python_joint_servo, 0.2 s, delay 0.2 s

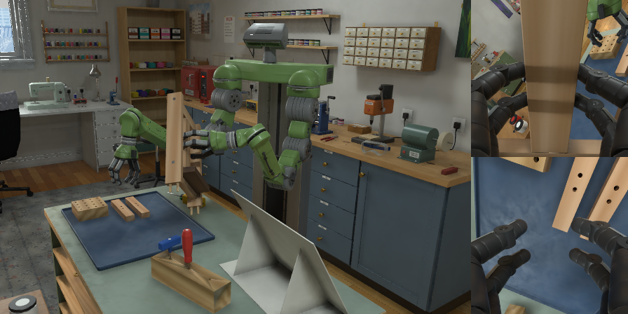R joints 14 17 53 54 125 146 -68, 618 -319 166, 23 -1 -97, -97 5 -23, 44, tips 18 -30 146, 18 30 147, -18 30 146, -18 -30 146. L joints 5 11 37 92 -146 101 160, 607 18 364, 47 -86 -18, -71 -25 -66, 42, tips 18 31 143, 18 -27 144, -18 -27 144, -18 31 145. Torso joints 685. Base. Camera 1688 1002 747, -78 -56 -28, -58 81 2
right.servo_j([0.247, 0.297, 0.932, 0.950, 2.174, 2.548, -1.187])
right.gripper.move(0.044)
right.move_thumb(0.018, -0.030, 0.146)
right.move_index(0.018, 0.030, 0.147)
right.move_middle(-0.018, 0.030, 0.146)
right.move_ring(-0.018, -0.030, 0.146)
left.servo_j([0.092, 0.195, 0.645, 1.605, -2.541, 1.755, 2.794])
left.gripper.move(0.042)
left.move_thumb(0.018, 0.031, 0.143)
left.move_index(0.018, -0.027, 0.144)
left.move_middle(-0.018, -0.027, 0.144)
left.move_ring(-0.018, 0.031, 0.145)
torso.move(0.685)
base.move(0.000, 0.000, 0.000)

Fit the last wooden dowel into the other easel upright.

right.servo_j([0.297, 0.128, 0.965, 0.948, 2.050, 2.646, -1.095])
right.move_thumb(0.019, -0.030, 0.146)
right.move_index(0.018, 0.031, 0.147)
left.servo_j([0.095, 0.195, 0.654, 1.605, -2.545, 1.755, 2.835])
left.gripper.move(0.028)
left.move_thumb(0.018, -0.017, 0.117)
left.move_index(0.019, 0.031, 0.102)
left.move_middle(-0.017, 0.031, 0.101)
left.move_ring(-0.017, -0.031, 0.101)
